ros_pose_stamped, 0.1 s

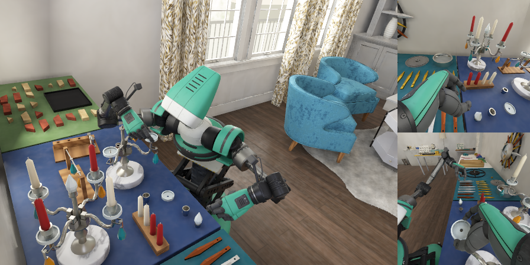R 443 -16 255, -50 33 -80, 57 82 -2, 34, tips 15 12 124, 15 77 125, 7 45 63, -10 42 56, -22 41 51. L 552 370 202, -13 -68 -72, -98 19 0, 14, tips 15 -26 124, 16 -68 126, 6 -43 74, -10 -40 66, -21 -39 59. Base. Camera 1167 648 891, -73 -44 -52, -56 82 9
right_pose: {position: {x: 0.4430, y: -0.0163, z: 0.2554}, orientation: {x: -0.289, y: -0.904, z: -0.084, w: 0.302}}
right_gripper: {position: 0.0338}
right_thumb: {thumb_x: 0.0152, thumb_y: 0.0122, thumb_z: 0.1244}
right_index: {index_x: 0.0151, index_y: 0.0769, index_z: 0.1252}
right_middle: {middle_x: 0.0066, middle_y: 0.0451, middle_z: 0.0630}
right_ring: {ring_x: -0.0101, ring_y: 0.0425, ring_z: 0.0557}
right_little: {little_x: -0.0217, little_y: 0.0414, little_z: 0.0509}
left_pose: {position: {x: 0.5517, y: 0.3698, z: 0.2019}, orientation: {x: 0.589, y: -0.717, z: 0.238, w: 0.288}}
left_gripper: {position: 0.0143}
left_thumb: {thumb_x: 0.0148, thumb_y: -0.0262, thumb_z: 0.1241}
left_index: {index_x: 0.0156, index_y: -0.0677, index_z: 0.1257}
left_middle: {middle_x: 0.0065, middle_y: -0.0434, middle_z: 0.0739}
left_ring: {ring_x: -0.0099, ring_y: -0.0402, ring_z: 0.0661}
left_little: {little_x: -0.0215, little_y: -0.0391, little_z: 0.0593}
base: {forward: 0.0000, left: 0.0000, turn_left: 0.000}

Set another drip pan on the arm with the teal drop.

right_pose: {position: {x: 0.4426, y: -0.0157, z: 0.2510}, orientation: {x: -0.289, y: -0.905, z: -0.084, w: 0.302}}
right_gripper: {position: 0.0187}
right_thumb: {thumb_x: 0.0164, thumb_y: 0.0305, thumb_z: 0.1223}
right_index: {index_x: 0.0175, index_y: 0.0589, index_z: 0.1222}
right_middle: {middle_x: 0.0066, middle_y: 0.0444, middle_z: 0.0630}
right_ring: {ring_x: -0.0105, ring_y: 0.0421, ring_z: 0.0561}
right_little: {little_x: -0.0210, little_y: 0.0405, little_z: 0.0515}
left_pose: {position: {x: 0.5516, y: 0.3698, z: 0.2020}, orientation: {x: 0.589, y: -0.717, z: 0.238, w: 0.288}}
left_gripper: {position: 0.0149}
left_thumb: {thumb_x: 0.0150, thumb_y: -0.0259, thumb_z: 0.1242}
left_index: {index_x: 0.0155, index_y: -0.0675, index_z: 0.1256}
left_middle: {middle_x: 0.0057, middle_y: -0.0436, middle_z: 0.0738}
left_ring: {ring_x: -0.0099, ring_y: -0.0402, ring_z: 0.0662}
left_little: {little_x: -0.0213, little_y: -0.0391, little_z: 0.0593}
base: {forward: 0.0001, left: 0.0000, turn_left: 0.000}
